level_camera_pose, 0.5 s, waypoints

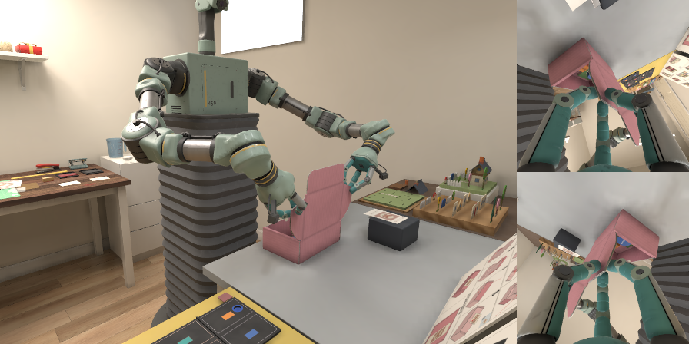R 91 266 735, 48 70 53, -74 0 67, 9, tips 0 -12 147, 11 7 147, -10 6 146. L 290 267 936, -53 71 -47, 67 0 -74, 12, tips 0 12 147, 12 -7 147, -13 -8 147. Base. Camera 1236, 0 22 97, 100 -1 0
R523567434548570553426500567009t500500500i500500500m500500500 L572567484447571453567500426012t500500500i500500500m500500500 B500500500

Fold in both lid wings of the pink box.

R523566434548570553426500567000t500508498i490494496m509494496 L573567484447571453567500426000t500497499i492505498m505503499
